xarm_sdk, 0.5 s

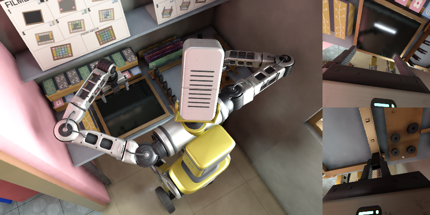R 272 -344 893, 1 0 -100, -11 -99 0, 21. L 403 167 1052, 0 0 -100, 0 -100 0, 110. Base. Camera -214 311 2049, 39 -25 -89, -56 -83 -1
right.set_servo_cartesian([271.7, -343.6, 893.1, 179.9, -0.8, -6.0])
right.set_gripper_position(165)
left.set_servo_cartesian([403.5, 167.0, 1052.5, -180.0, 0.0, 0.1])
left.set_gripper_position(850)
base.move(0.0, 0.0, 0.0)

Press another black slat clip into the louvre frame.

right.set_servo_cartesian([271.7, -343.5, 895.4, 179.9, -0.8, -6.0])
right.set_gripper_position(296)
left.set_servo_cartesian([403.2, 167.1, 1053.2, -180.0, 0.0, 0.1])
base.move(-0.1, -0.1, 0.0)
